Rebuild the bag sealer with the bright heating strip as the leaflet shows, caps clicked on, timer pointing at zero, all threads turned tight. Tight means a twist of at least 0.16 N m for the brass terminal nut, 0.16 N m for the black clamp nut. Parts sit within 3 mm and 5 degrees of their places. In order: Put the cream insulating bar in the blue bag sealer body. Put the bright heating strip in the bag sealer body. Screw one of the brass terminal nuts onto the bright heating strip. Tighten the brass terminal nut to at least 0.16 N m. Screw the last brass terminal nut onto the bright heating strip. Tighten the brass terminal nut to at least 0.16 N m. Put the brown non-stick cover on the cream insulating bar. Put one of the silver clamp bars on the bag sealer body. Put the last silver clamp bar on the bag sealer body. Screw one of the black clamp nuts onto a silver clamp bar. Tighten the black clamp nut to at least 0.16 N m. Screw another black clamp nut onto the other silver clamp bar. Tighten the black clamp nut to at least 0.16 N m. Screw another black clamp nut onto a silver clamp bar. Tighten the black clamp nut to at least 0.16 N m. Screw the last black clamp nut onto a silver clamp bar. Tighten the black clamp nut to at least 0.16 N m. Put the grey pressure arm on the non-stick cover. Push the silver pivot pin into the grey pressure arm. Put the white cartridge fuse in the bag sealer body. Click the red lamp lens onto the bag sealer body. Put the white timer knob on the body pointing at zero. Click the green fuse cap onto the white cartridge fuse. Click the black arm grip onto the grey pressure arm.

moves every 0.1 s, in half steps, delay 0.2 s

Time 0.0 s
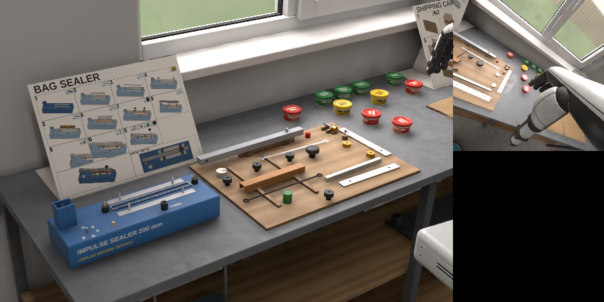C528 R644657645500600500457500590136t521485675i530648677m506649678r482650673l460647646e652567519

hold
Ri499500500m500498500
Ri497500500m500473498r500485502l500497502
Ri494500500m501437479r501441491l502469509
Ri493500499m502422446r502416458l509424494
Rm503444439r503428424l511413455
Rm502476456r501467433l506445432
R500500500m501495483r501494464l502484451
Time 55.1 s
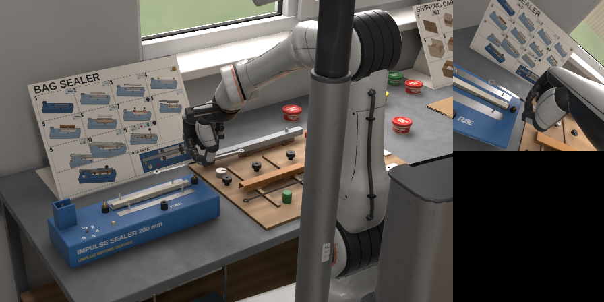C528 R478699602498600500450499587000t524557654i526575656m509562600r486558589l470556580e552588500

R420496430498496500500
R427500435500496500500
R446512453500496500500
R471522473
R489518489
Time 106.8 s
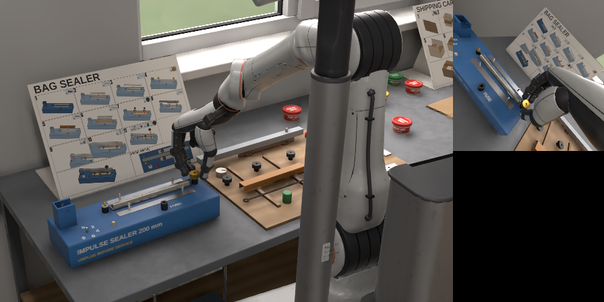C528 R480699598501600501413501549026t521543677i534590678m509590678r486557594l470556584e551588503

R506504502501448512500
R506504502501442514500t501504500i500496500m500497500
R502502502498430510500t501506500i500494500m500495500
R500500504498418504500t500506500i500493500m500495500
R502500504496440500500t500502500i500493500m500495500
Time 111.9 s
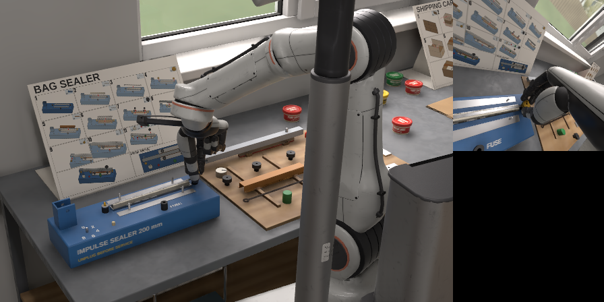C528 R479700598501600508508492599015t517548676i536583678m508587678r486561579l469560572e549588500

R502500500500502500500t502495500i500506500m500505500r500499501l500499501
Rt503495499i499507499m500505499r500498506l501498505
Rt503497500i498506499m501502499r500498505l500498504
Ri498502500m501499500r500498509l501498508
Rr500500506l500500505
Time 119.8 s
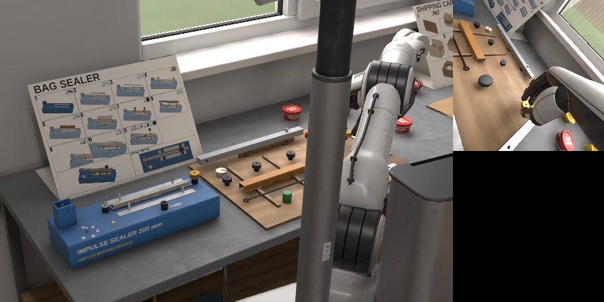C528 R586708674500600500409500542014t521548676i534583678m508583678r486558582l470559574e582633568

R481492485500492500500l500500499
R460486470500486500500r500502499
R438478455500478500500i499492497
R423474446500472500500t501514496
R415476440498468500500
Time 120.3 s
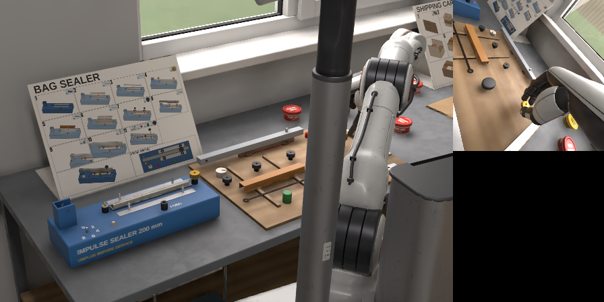C528 R578706669500600501405500533014t521548676i534584678m509583678r486561579l469559572e578627566

R415476438498468500500
R415480438498470500500
R411480436496472502500
R411484436496476502500
R413486436498476500500
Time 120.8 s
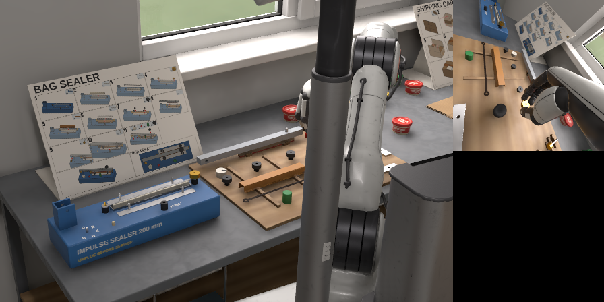C528 R555701653500600501400500505013t521548676i534583678m509583678r486561579l469559572e568613557

R415488438498472500500
R417488440496466502500
R415490440496464502500
R411488438498466500500
R411488436498466500500
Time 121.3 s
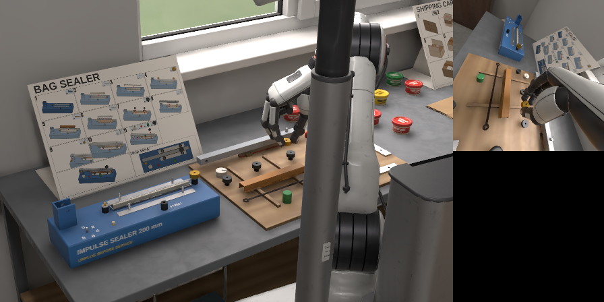C528 R534698638500600501402500480013t521548676i534583678m509583678r486561579l469559572e557606550

R411486434496466502500
R411488436496466502500
R411488438498468500500
R411488436498470500500
R409488434498470502500
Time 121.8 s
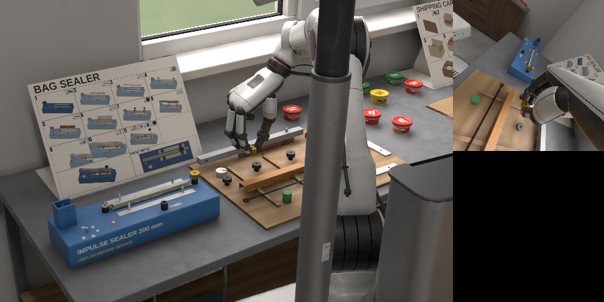C528 R508695620501600501414501448013t521548676i534583678m509583678r486561579l469559572e548602543

R413490436498468502500
R415490438498468502500
R417490442498472500500
R417490440498474500500
R415494438498474502500
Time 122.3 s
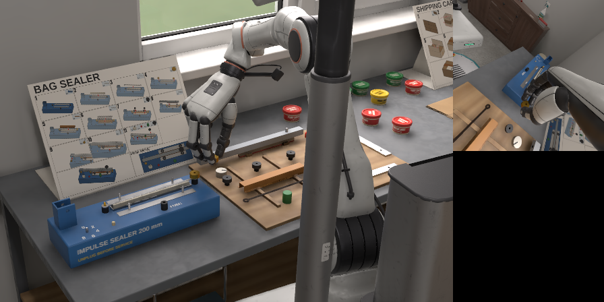C528 R486693605500600501431501428013t521548676i534583678m509583678r486561579l469559572e538600539

R415496438498476502500
R421498444498476502500
R427496447498474502500
R425496444498470502500
R419498440498468502500
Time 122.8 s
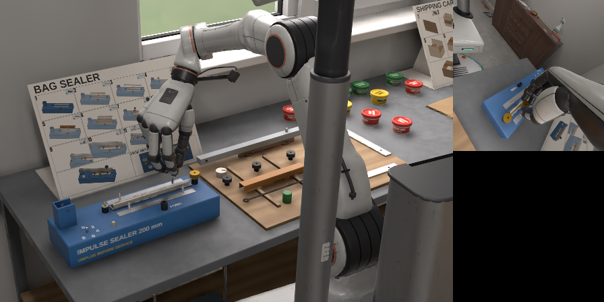C528 R464692589501600500450501413013t521548676i534583678m509583678r486561579l469559572e528602536

R415498438498466502500
R415498438500468502500
R417498440500470502500
R423502442498470502500
R446514461498480502500
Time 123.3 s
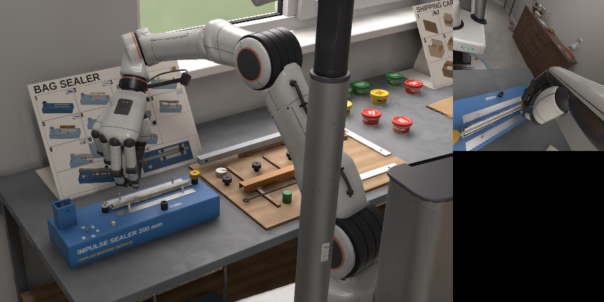C528 R438692572500600500482500402013t521549676i534583678m509583678r486561579l469559572e513609536

R471522477500492502500
R492514492500498502500t503514496m500494498
R500504498
hold
hold
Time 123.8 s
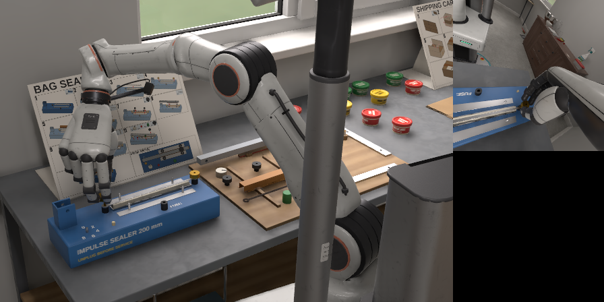C528 R430696566500600500492500400014t521549676i534583678m509583678r486561579l469559572e506613535

hold
hold
R506496500
hold
R504498500
hold
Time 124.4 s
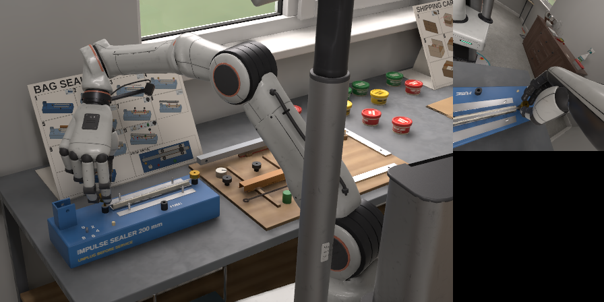C528 R430696566500600500492500400014t521548676i534583678m509583678r486561579l469559572e507613535

hold
R502500500
R502502500
R502502500
hold
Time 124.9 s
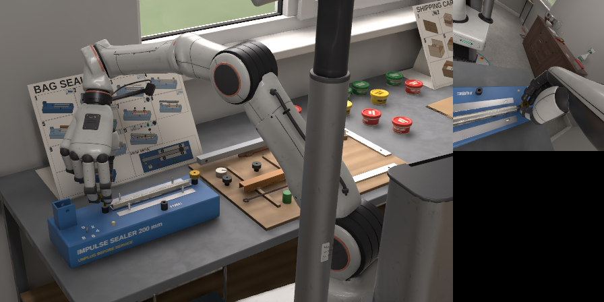C528 R430696566500600500492500400014t521548676i534583678m509583678r486561579l469559572e507613536

R502500498
R502504498
R502506500
R502504500
hold
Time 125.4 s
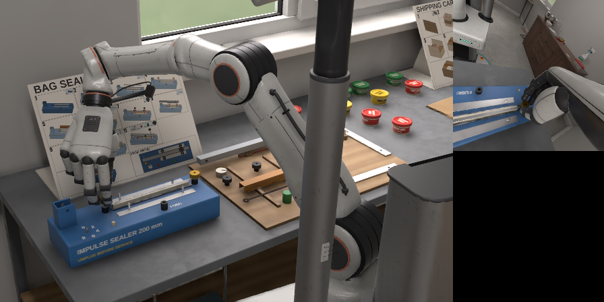C528 R430698566500600500492500400014t521548676i534583678m509583678r486561579l469559572e506613536

R504500498
hold
hold
R502500500
R502504500500506500500
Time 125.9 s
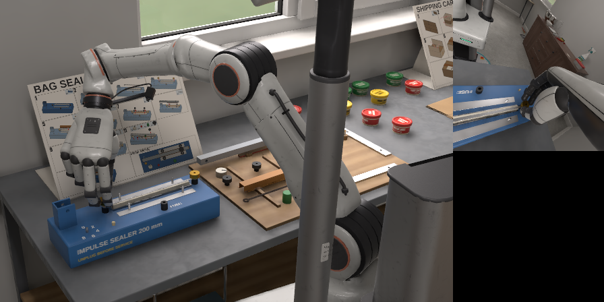C528 R430698566500600500492500400014t521548676i534583678m509583678r486561579l469559572e506613536

R504504500500538500500
R506498500500572500500
R506498500500592500500i497492497m500495498
R506498500502600502500
R506498498502602504500
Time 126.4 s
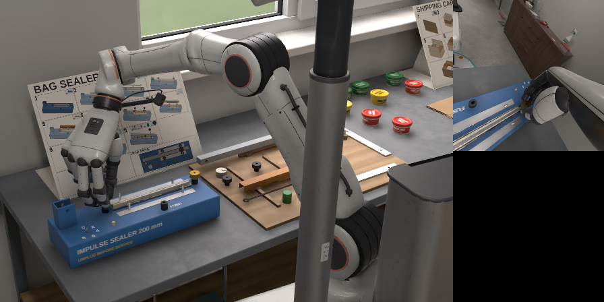C528 R430699566502600499449500414013t521548676i534583678m509583678r486561579l469559572e515605532

R506498498502600504500
R506498498502592504500
R506498498504580502500
R504498498504570502500
R504498498504558502500
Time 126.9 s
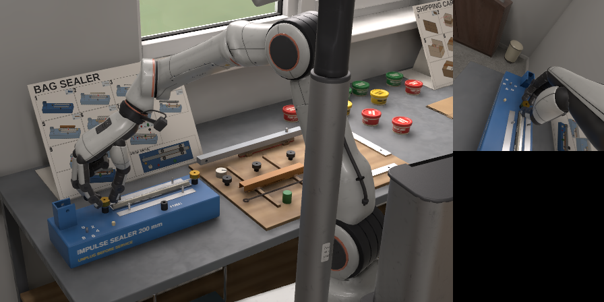C528 R431699566502600498400501491014t521549676i533584678m509583678r486561579l469559572e533592515

R504498498502550502500
R504500498502544502500
R504500498504540500500
R504498498504538500500
R504498498502536500500
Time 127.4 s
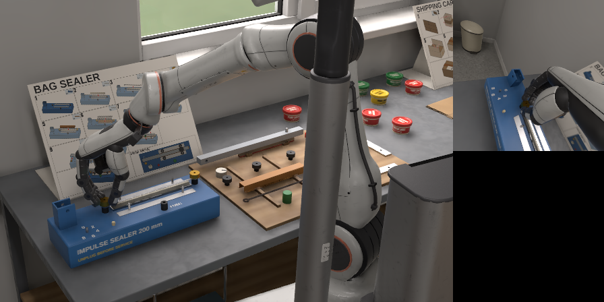C528 R431699566501600499406501535014t521549676i533584678m509583678r486561579l469559572e539590507

R504498498502534500500
R502500498502532498500
R502500498500534498500
R502498498500534500500
R502500498502536500500
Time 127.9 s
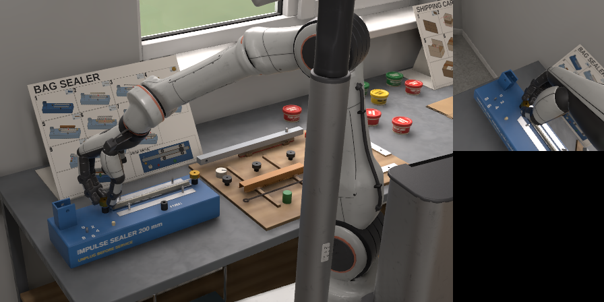C528 R431699566501600499420501561014t521549676i533584678m509583678r486561579l469559572e540589504

R502500498502542498500
R502500498502548498500
R502500498502558498500
R500498498502570498500
R500500500502582498500
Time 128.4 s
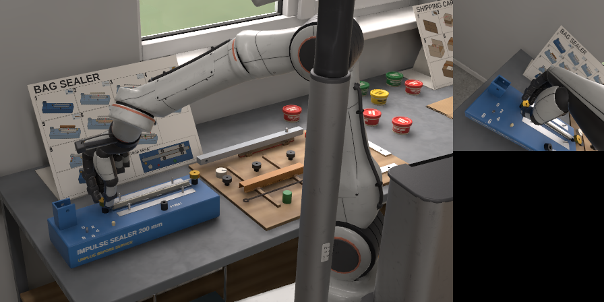C528 R431699566500600499460501592014t521549676i533584678m509583678r486561579l469559572e537590503

R500500500502590498500
R500498500500596498500
R500498500500600498500t501514496
R500500502500600496500
R500500502500602496500
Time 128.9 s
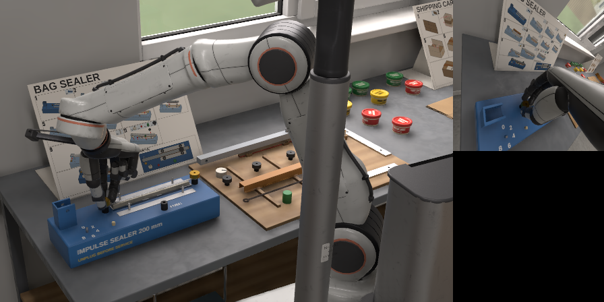C528 R430699565499600500545500589014t521549676i533584678m509583678r486561579l469559572e517597507

R500500502500604498500
R502500502498604498500
R502498502498604498500
R502500502498604498500
R502500502498608500500
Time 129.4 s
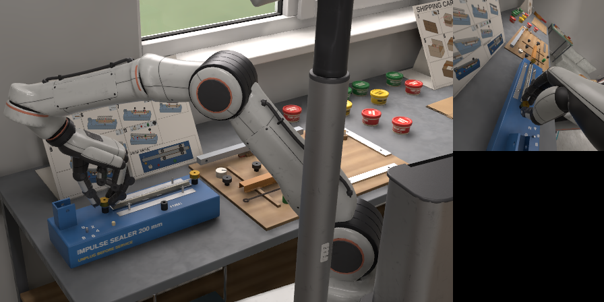C528 R430699566500600501599500513014t520549676i533584678m509583678r486561579l469559572e494615518

R504500502498604500500
R504500502498602500500
R504498502498588502500
R504498502498578502500
R504498502498572502500
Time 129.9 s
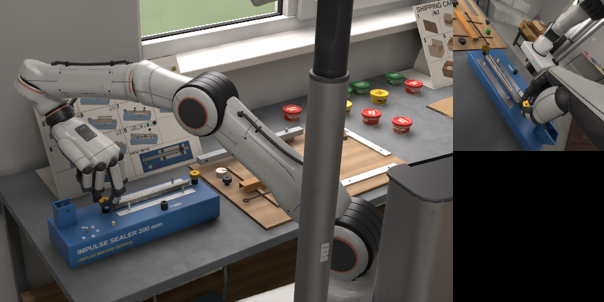C528 R430699566501600500576500435014t520549676i533584678m509583678r486561579l469559572e490627533

R504498502498572502500
R504498500500562502500t502509497i499495498m500496498
R504498500500536502500t501502500i500499500m500499500
Rt500499500i500501500m500501500
Rt500499500i500502500m500502500
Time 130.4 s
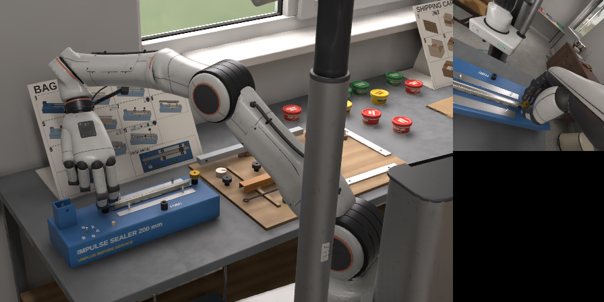C528 R430699566502600500530499405014t520548676i533584678m509584678r486561579l469559572e497622537

Rt500498500i500502500m500502500
R502498500500500502500t500498500i500502500m500502500
Rt501496500i500504500m500504500
hold
Rm500503500r500500501l500500501
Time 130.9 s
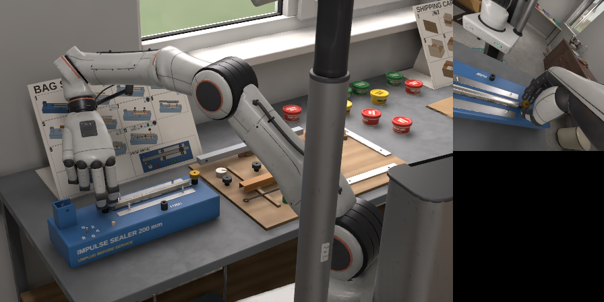C528 R430699566501600500530499404021t519545677i534587678m509587678r486561579l469559572e498621537

Rt501500500i499500500r500496504l500499502
Ri500499500r500497509l501497508
Ri500500501r500498507l501498505
Ri501500500r500500504l501498507
Rr500500503l501499506
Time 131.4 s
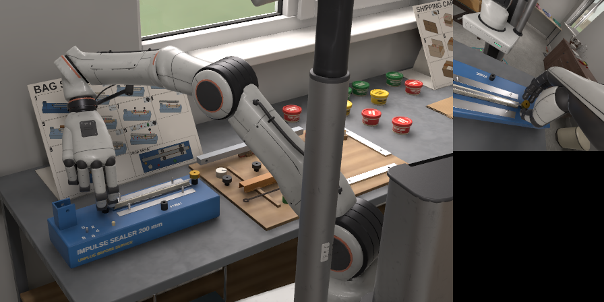C528 R430699566500600500530500404025t521543677i533589678m509590678r486557587l469557578e498621537

hold
R504498500500492500500r500500503
R504496500500466500500r500500503
R502496498500440500500r500500503
R500496496500430500500
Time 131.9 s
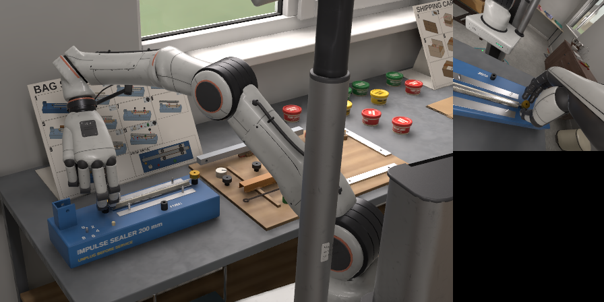C528 R430699566500600500540500408025t521543677i534589678m509590678r486557591l470555584e497622536

R500498496500428498500
R502500498502422498500r500500501
R502502496502412498500
R504500496502404498500
R504498496502396498500
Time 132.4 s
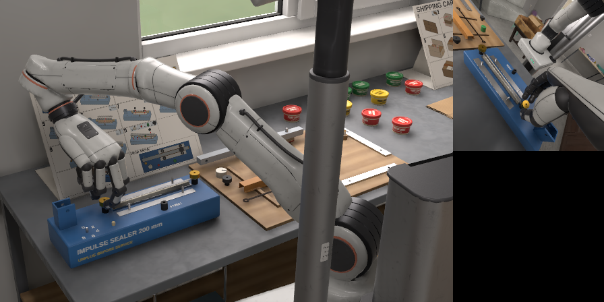C528 R430699566499600499591501458025t521543677i534589678m509590678r486557594l470555584e490625529

R504498496504392498500
R504496496504396498500
R502496496502394500500
R502496498502398500500
R504496498502396500500
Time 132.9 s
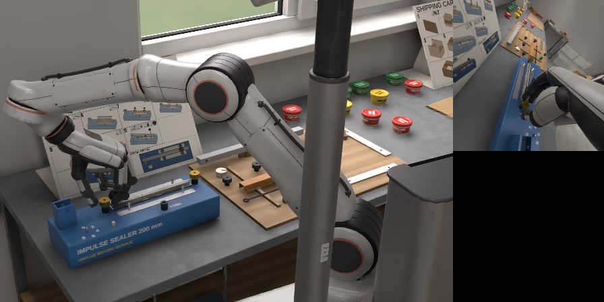C528 R430699566500600499580501560025t521543677i534589678m509590678r486557594l470556584e500609514

R504496498502398502500
R504496496502400504500
R504496496502402502500
R506496498500404502500
R506496500500406504500
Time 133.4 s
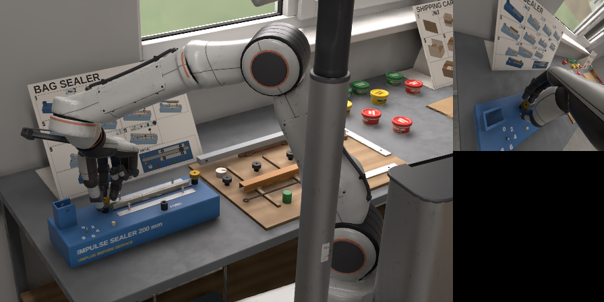C528 R430699566502600499506500600025t521543677i534589678m509590678r486557594l470556584e523594505

R506496498500412504500
R504496498500428504500
R504496500500442504500
R504496502498452504500
R504496504498460504500
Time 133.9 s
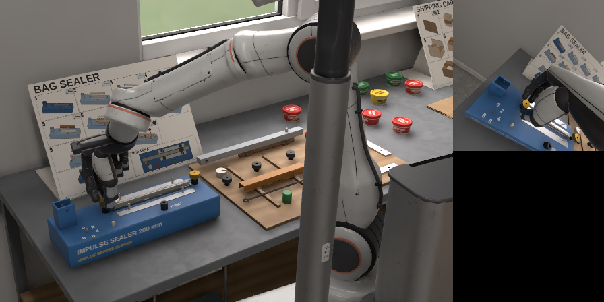C528 R431699565502600500433501574025t521543677i534589678m509590678r486557594l470556584e539589503

R504498504498464502500
R504498502498468502500
R502498502500468502500
R502498502500466502500
R502498502498466502500
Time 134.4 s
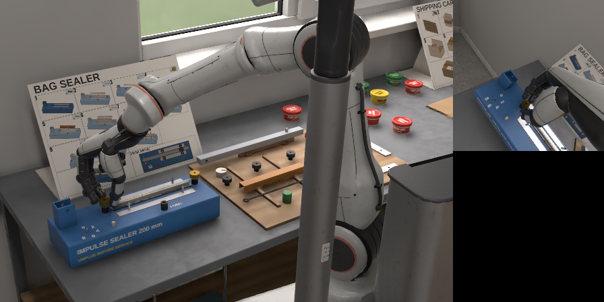C528 R431699565502600500414501550025t521543677i534589678m509590678r486557594l470556584e541589504

R502498502498466502500
R502498502498464502500
R502498502498458502500
R502498502498452502500
R502498502498446502500
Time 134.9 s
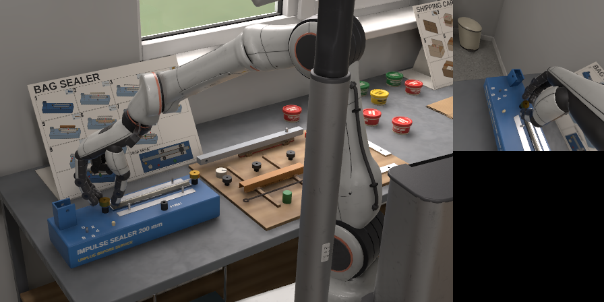C528 R431699565501600501402501517025t521543677i534589678m509590678r486557594l470556584e538590508

R502498502496438500500
R502498502496430500500
R502500502496418500500
R502500502498408500500
R500500504498402500500
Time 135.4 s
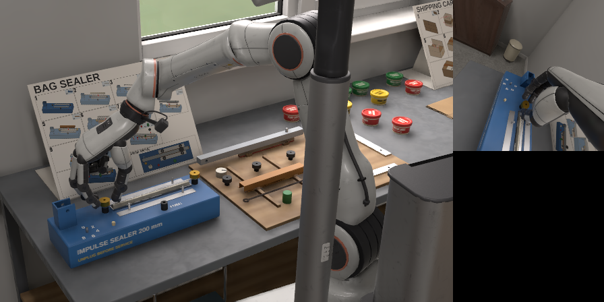C528 R431699566500600501415501447025t521543677i534589678m509590678r486557594l470556584e528595520

R500502502496402498500t500502500i500499500m500497499
R500504502496402496500t500505500i500496500m500494499
R500502500498408496500
R500500500498436496500t500505500i500496500m500496500
R502500500498474494500t500501500i499500500m501500500
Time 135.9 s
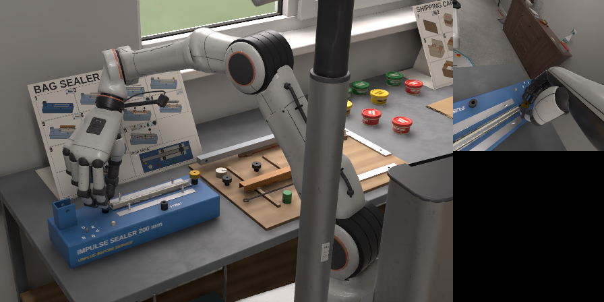C528 R430699566498600501480500402018t521547677i534586678m509586678r486557594l470556584e510610534

R504500500t501507498i499498499m500499499r500500498l500500499
Rt501512496i499495498m500496498r500500496l501500496
Rt502515495i499493498m499493497r500500496l501501496
R504498498500528500500r500500496l501501496
R504498498500564500500i499493498m500492497r500500496l501501496
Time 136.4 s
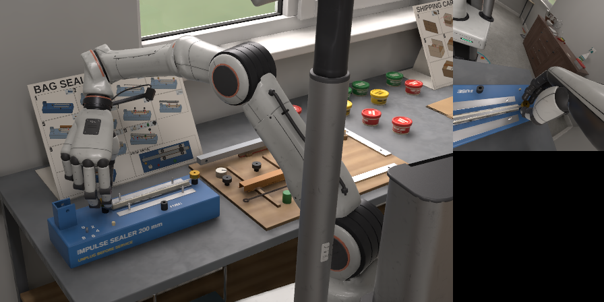C528 R430699566500600500492500400016t521549676i534586678m509586678r486557590l470556581e506614536

R506498498500588502500r500500496
R506498498500600502500r500501496l500501497
R506496498502602502500r499501496l500501497
R506496498502602504500
R506498496502594504500r499501496l500501497
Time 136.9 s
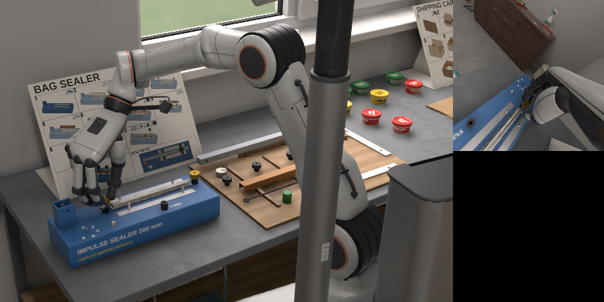C528 R431699566502600499424501435015t520549676i534585677m509586677r486558584l470558576e522599526

R504498496504584504500
R504498496504574504500
R504496498504562502500t503514496r500502498l500501499
R504498498502554502500
R504498498502546502500
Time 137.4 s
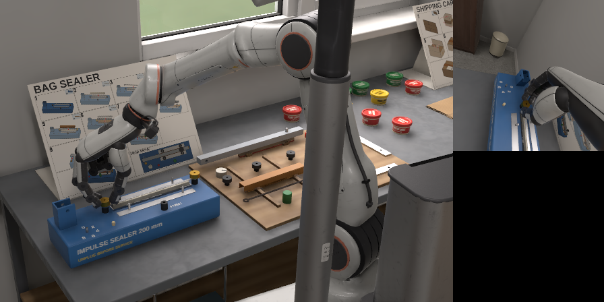C528 R431699566501600498400501504015t520549676i534585677m509586678r486559580l469559573e536591511

R504498498504540500500
R502498498504538500500
R502498498502536500500
R502498498502534500500
R502498498502534500500
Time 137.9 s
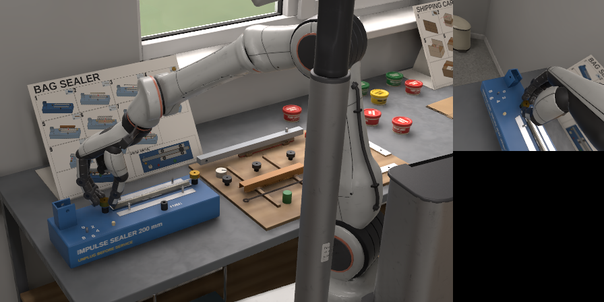C528 R431699566501600499409501542015t521549676i534585678m509586678r486560580l469560572e540589506

R502498498502534500500
R502498498502534500500
R502498498502536500500
R502498498500540500500
R502498498500546498500
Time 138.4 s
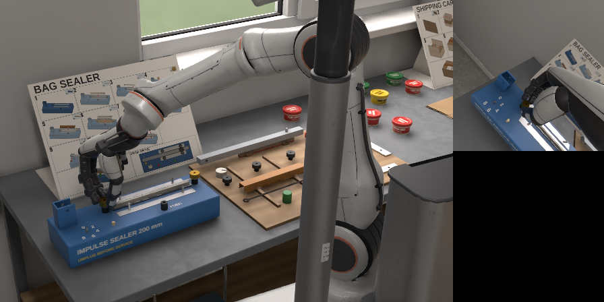C528 R431699566500600499431501572015t521549676i534585678m509586678r486560580l469560572e540589503

R502498498502554498500
R500498498502568498500
R500498500502580500500
R500498500502588498500
R500498500502592498500
